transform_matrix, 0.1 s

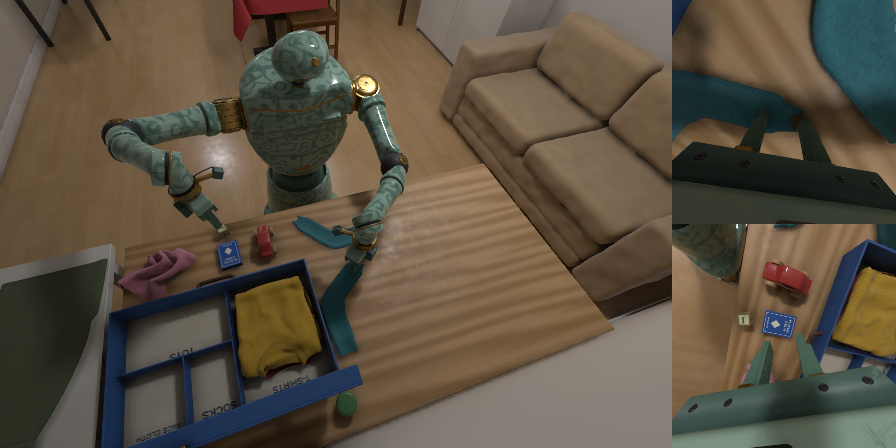R 520 -335 970, 4 17 -99, 86 49 12, 33. L 676 50 781, 6 -7 -100, -61 79 -10, 42. Base. Camera 1056 -176 1677, -51 19 -84, 30 95 4
right matrix: -0.502 0.864 0.036 0.520 0.856 0.490 0.168 -0.335 0.127 0.115 -0.985 0.970; gripper: 0.033
left matrix: -0.792 -0.607 0.062 0.676 -0.610 0.788 -0.075 0.050 -0.004 -0.097 -0.995 0.781; gripper: 0.042
base: 0.000 0.000 0.000

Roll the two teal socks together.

left matrix: -0.792 -0.608 0.062 0.677 -0.611 0.788 -0.075 0.050 -0.004 -0.097 -0.995 0.780
